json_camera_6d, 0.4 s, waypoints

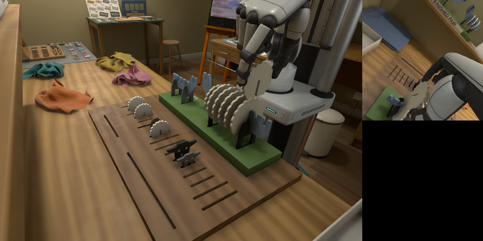R 168 -100 474, -9 80 59, -85 24 -47, 52, tips 21 17 177, 22 115 178, 9 64 89, -15 60 79, -31 60 72. Camera 405, 3 -85 -52
{"arm": {"position": [0.168, -0.100, 0.474], "rotation": [0.519, 0.542, -0.661, -0.849, 0.242, -0.469], "gripper": 0.052, "thumb": [0.021, 0.017, 0.177], "index": [0.022, 0.115, 0.178], "middle": [0.009, 0.064, 0.089], "ring": [-0.015, 0.060, 0.079], "little": [-0.031, 0.060, 0.072]}}

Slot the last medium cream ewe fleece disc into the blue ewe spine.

{"arm": {"position": [0.180, -0.070, 0.489], "rotation": [0.521, 0.538, -0.663, -0.850, 0.253, -0.463], "gripper": 0.036, "thumb": [0.022, 0.037, 0.175], "index": [0.023, 0.095, 0.176], "middle": [0.009, 0.064, 0.089], "ring": [-0.015, 0.061, 0.079], "little": [-0.031, 0.060, 0.072]}}
